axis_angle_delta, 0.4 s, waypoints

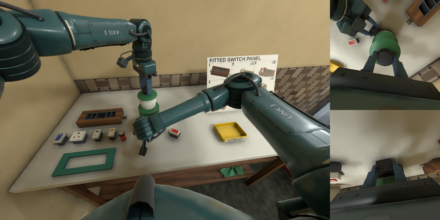R 476 7 822, 64 -4 -76, 6 100 0, 40. L 552 3 994, 0 0 -100, 90 44 0, 41. Base. Head -9 41. Camera 113 -13 1251, 74 -11 -66, -15 -99 0

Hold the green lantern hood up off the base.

right position: 0.0 0.0 0.1; rotation: -0.99 -0.09 0.05 0.2; gripper: 3.1
left position: 0.0 0.0 0.2; rotation: -0.05 -0.23 0.97 0.4; gripper: 3.2
base: 0.1 0.0 0.0
head: 0.1 -0.1
